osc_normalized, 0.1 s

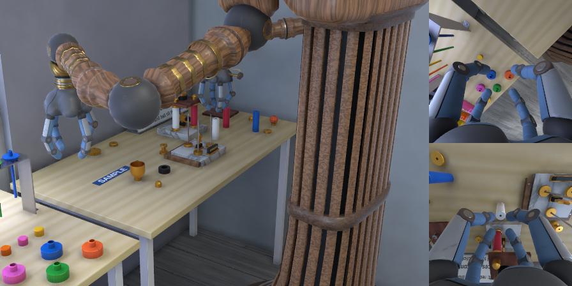R 618 -300 149, -1 0 -100, 59 80 0, 41, tips 0 -30 179, 31 0 179, 0 30 179, -30 0 179. L 446 560 268, 0 0 -100, 0 -100 0, 69, tips 0 45 179, 44 0 179, 0 -44 179, -44 0 179. Base. Camera -778 1442 874, 58 -72 -37, -77 -63 2

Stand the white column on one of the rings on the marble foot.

[-0.001, 0.004, -0.037, 0.000, 0.000, 0.000, 0.58, 0.000, 0.000, 0.000, 0.000, 0.000, 0.000, 0.000, 0.000, 0.000, 0.000, 0.000, 0.000, 0.000, 0.000, 0.000, 0.000, 0.000, 0.000, 0.29, 0.000, 0.000, 0.000, 0.000, 0.000, 0.000, 0.000, 0.000, 0.000, 0.000, 0.000, 0.000, 0.000, 0.000, 0.000]
